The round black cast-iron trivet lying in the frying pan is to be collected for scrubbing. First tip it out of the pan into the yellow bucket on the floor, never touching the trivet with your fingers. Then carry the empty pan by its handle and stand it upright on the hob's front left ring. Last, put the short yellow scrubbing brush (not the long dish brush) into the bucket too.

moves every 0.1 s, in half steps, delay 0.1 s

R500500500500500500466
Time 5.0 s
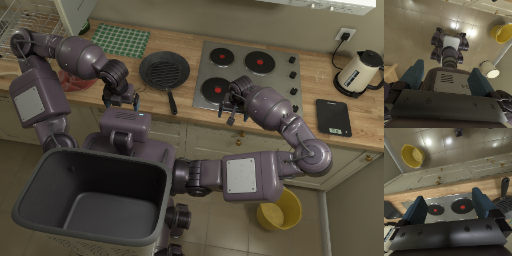C559 R558740410500600500401500514094e602681336 L452718401501600500599499486094e372680436

R501504496496506503500 L490508503498500498500
R503510492493516505500 L475520510495500497500
R504520485485528508500 L454536521491498495500
R505528481480538513500 L437548527487498494500
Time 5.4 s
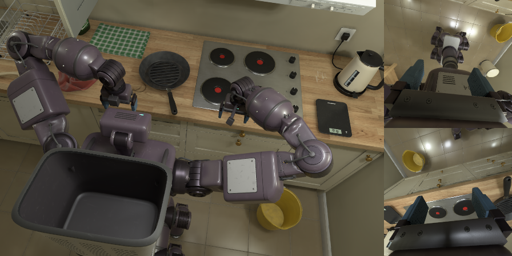C559 R559743408496600495403497525080e603683336 L447722403503600496599497486094e364686435

R505532477476544516500 L424560533483498492500
R505532477476546518500 L416566536480498491500
R503532479474548516500e506510497 L412568537480498491500
R500530484474548516500 L410568535482498490500
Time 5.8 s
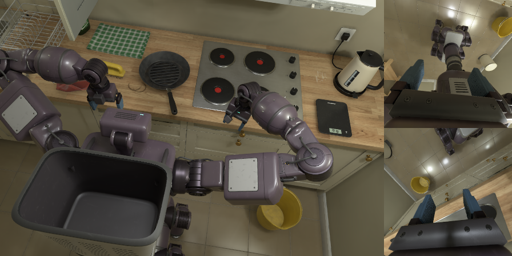C559 R560750404479596481418493557060e606688336 L429735411510598483599488489094e338701423

R496530488474550516500 L410568537482498490500
R495530495474548518500 L415568538480498491500
R492530501472548518500 L415568538480500491500
R489530506472548516500 L415568538482500490500
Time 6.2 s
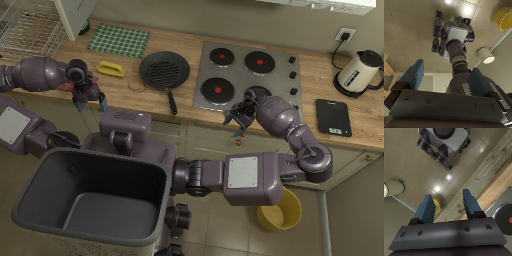C559 R559756403459587474445499583060e608693337 L410750419518593469597479492094e321706401

R481528511472548514500e535600505 L412566537483498492500
R478526517472546514500e528594510 L412566537483498492500
R471524526470546514500 L413568539480498491500
R466522533465546513500 L413568539482498490500
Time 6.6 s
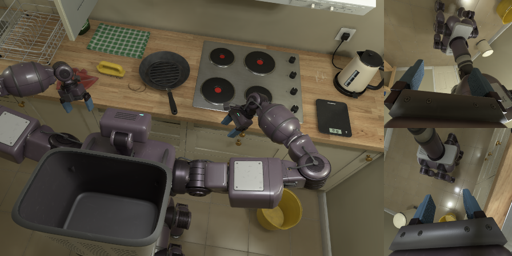C559 R554762406440576474476514596060e614714339 L391765427525587457596471497094e316706390

R463522540465544513500 L412570537483498492500
R460520546465542513500 L412570535485500492500
R455518553463542511500 L414572532487500494500
R454516557461542512500 L413574528487498496500
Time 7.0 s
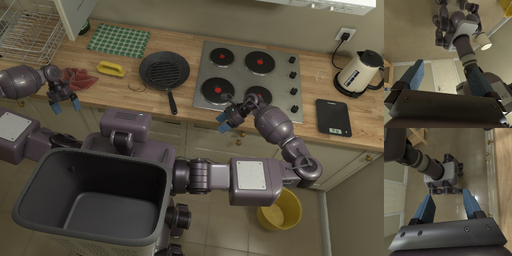C559 R545766416426563477504539592060e615731348 L372780435531580448594465502094e315711390

R452514559461542512500 L414578522490498497500e500528516
R448514564459540512500 L415580516494498499500
R445514568459540512500 L418582506500498502500
R444514573459540510500 L418588493505498507500
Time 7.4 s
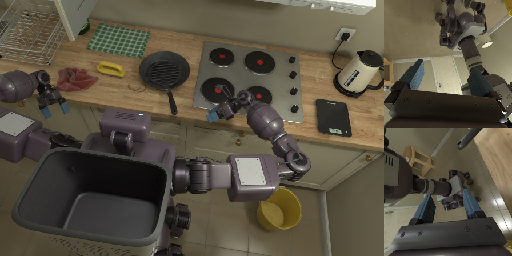C559 R534769430415549484524566571060e612744360 L353797438533577445593464506094e315717392

R442510577459538510500 L429586472514500514500
R441510581457538512500 L446582449527500520500
R439510585457536512500 L460580435536502523500
R438510588457536510500 L470578432538504525500
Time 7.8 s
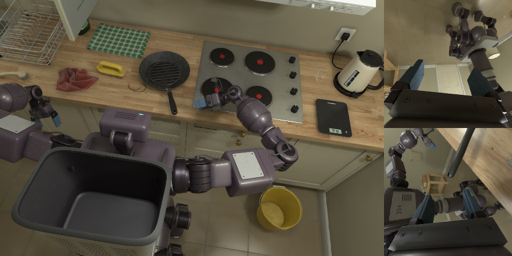C559 R521771447408538494533586538060e606753374 L340816428522588459597476501094e313716386

R436510590457536510500 L477580437538504523500
R436512590457538512500 L483582440539506521500
R442528577463532509500 L490576445537508517500
R447550556471526508500 L496564456534510511500
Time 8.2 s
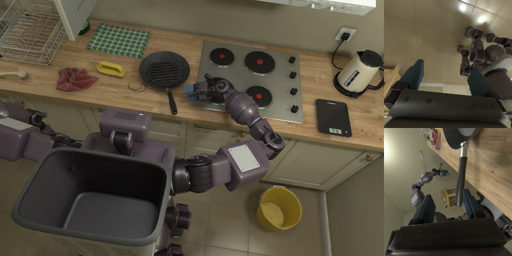C559 R508775465405530506531595501060e597759389 L336833415506599484599493492094e312715381

R459560536480518505500 L499552468527510508500
R474554516490510501500 L503540475519506507500
R488538504 L502526486513504504500
R496520499
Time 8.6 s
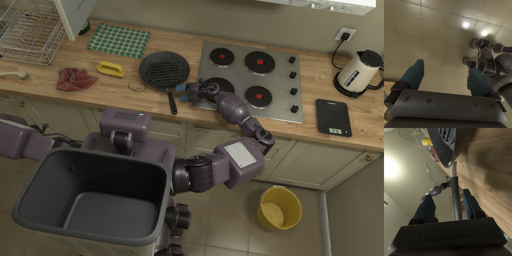C559 R501786470405529511528595489060e592765392 L337842409500600499599499487094e311718380

hold
hold
hold
R492506503503500506500
R481512507504502514500
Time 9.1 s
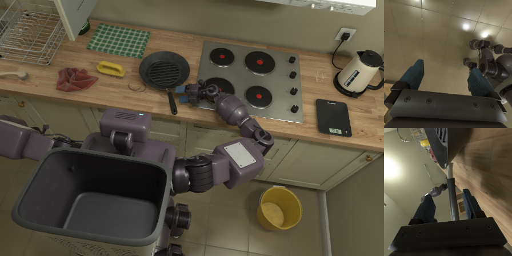C559 R501786470405529512528596490060e591766392 L336842409500600500599500486094e311719380

R469518506502502516500
R462514503504502514500 L500500500
R461510497
R463506493501500504500
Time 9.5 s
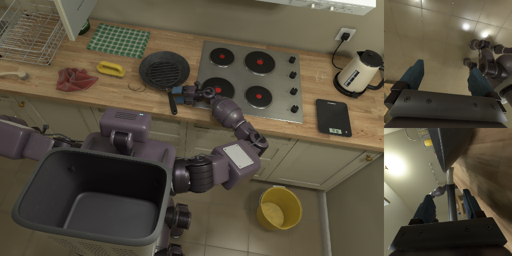C559 R494790471403519513518598492060e586774393 L336842410500600500599500486094e311719380

R465502493
R467504493
R469502494
R473500494
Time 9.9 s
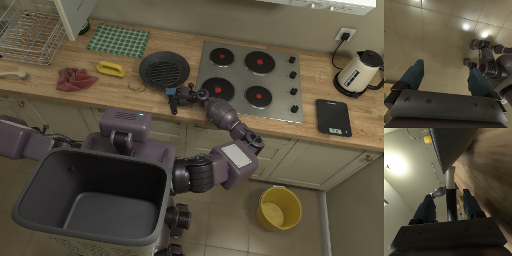C559 R486790470402518513517598492060e583776394 L336842409500600500599500486094e311719380

R483500496
hold
hold
R500500500500500500460
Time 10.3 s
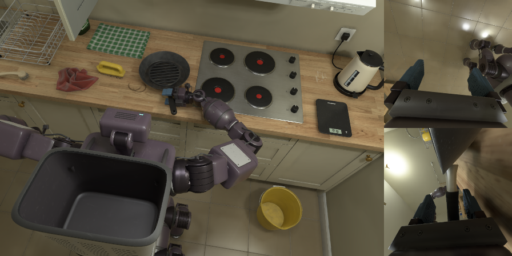C559 R483790469402518513517598492060e582776395 L336842409500600500599500486094e311719380

R500500500500500500460
R500500500500502500460
hold
R500500500500500500460
R500498500502500500466
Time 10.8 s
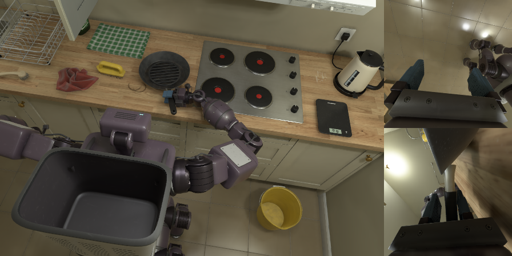C559 R483791469402518513517598491024e582776395 L336843409500600500599500486094e311719380

R500494500502500500500
hold
R500496500
hold
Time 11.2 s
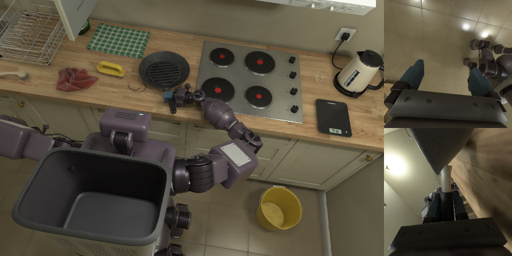C559 R483791469403519513517598490023e582775395 L336842410500600500599500486094e311719380

hold
hold
R500490500514498500500
R500484500522494499500
R500478500530492500500
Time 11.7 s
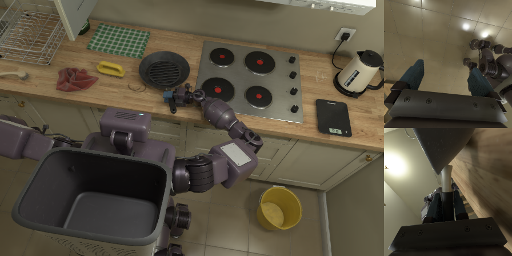C559 R484790469403519512518598494026e583775396 L336842410500600500599500486094e311719380

R498474500536492499500
R498470498538494499500
R500466500542494500500
R500460500545494502500
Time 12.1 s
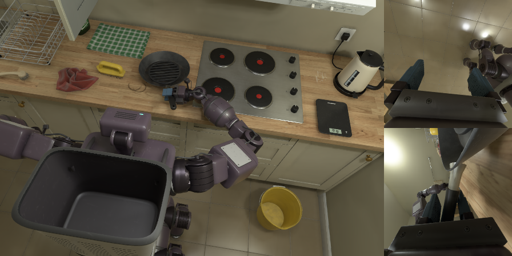C559 R483785469402518511520597515040e582775396 L336842410500600500599500486094e311719380

R500450500545494502500e502494502
R500434500545496502500e507484503
R500428500545496502500e505488503
R498436498541496502500e500496502
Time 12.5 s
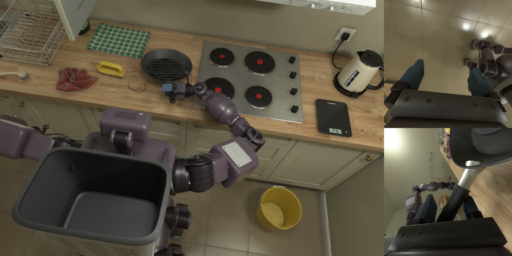C559 R484773469402517511520591536055e584770397 L336842410500600500599500486094e311719380

R500452498539496503500e498502500
R500474498e497508496
R500486498523500503500e495512497
Re495514497
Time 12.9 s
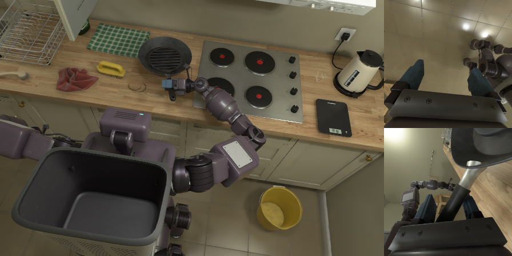C559 R483768469402515511519587545055e584769398 L336842410500600500599500486094e311719380

R500494500521500503500
R500494500523500503500
hold
hold
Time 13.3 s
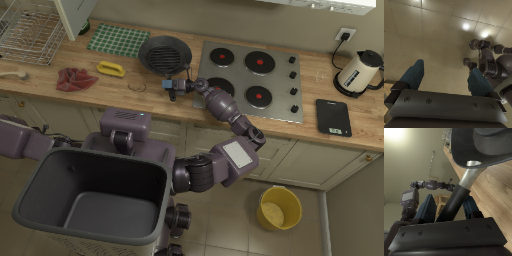C559 R484768469402514512518586547055e584770397 L336842410500600500599500486094e311719380

hold
R500492498520500501500
R509492493521502503500
R526490482521506503500
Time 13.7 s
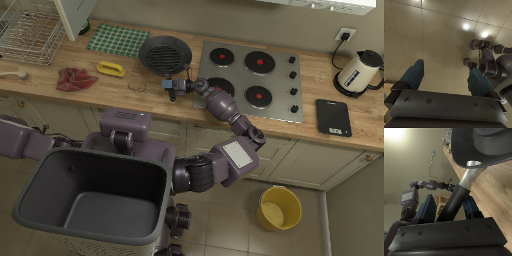C559 R484768469402514512519586548055e585770397 L336843410500600500599500486094e311719380

R548490471518514501500
R567488462516520502500
R580488454517524504500
R587486447518524501500
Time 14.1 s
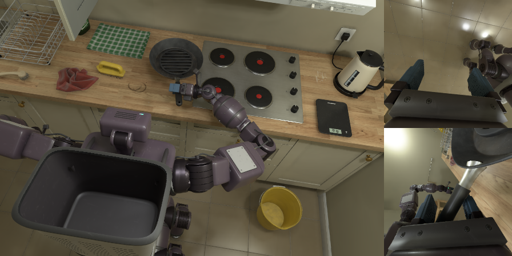C559 R498767462405514527525586544055e597767382 L336842410500600500599500486094e311719380

R591486447518524501500
R591486447518524501500
R591488445516524500500
R591488445516524498500
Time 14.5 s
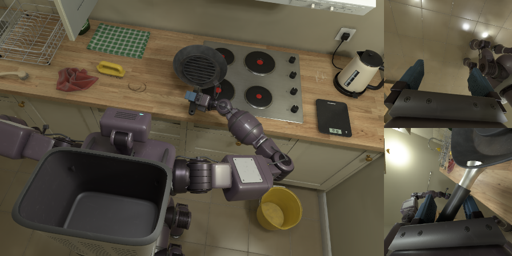C559 R518765450412513546533586538055e609760358 L337842410500600500599500486094e311719380

R587488447516524498500
R580488452518522497500
R575490457516520496500
R573490457516520496500
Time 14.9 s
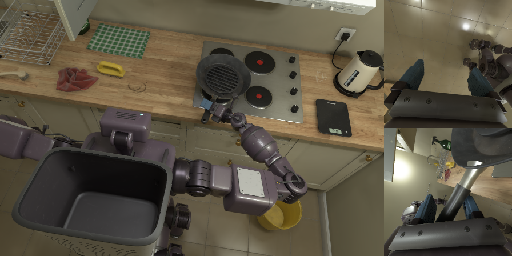C559 R536764439423513562539587531055e613754334 L337842410500600500599500486094e311719380

R574490455515522494500
R576490453517524494500
R578490453517524494500e484482401
R582492448515526494500e474488403
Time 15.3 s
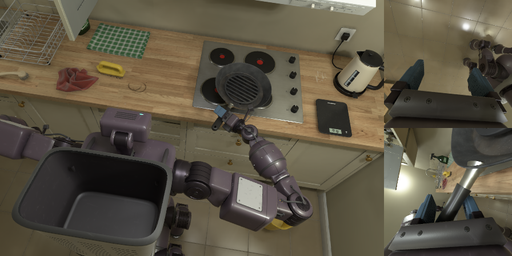C559 R552763429435511575543587524055e611749313 L337842409500600500599500486094e311719380

R589492445513530492500e462506388
R594494436513534492500e458494389
R593498432513534492500e442520389
R589508431511534492500e430542393
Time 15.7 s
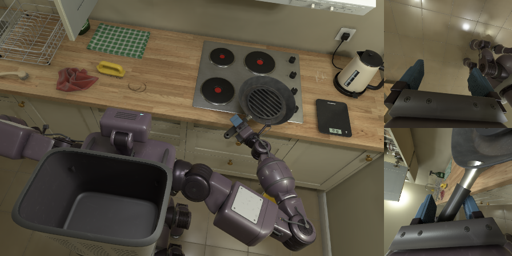C559 R571763416456511589546588512055e603745290 L336842409500600500599500486094e311719380

R587514429509536493500e425540400
R582518426507536493500e424530408
R578526420505536493500e419532414
R576534421503534493500e419534427
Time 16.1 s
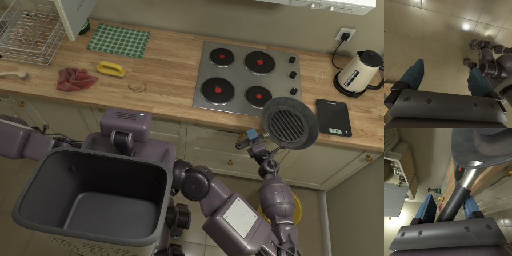C559 R589768401481511598543590498055e589748271 L336842409500600500599500486094e311719380

R572540421503534495500e414542433
R567544420503534495500e413546442
R561550419501534496500e414546452
R556558427500532498500e422546461
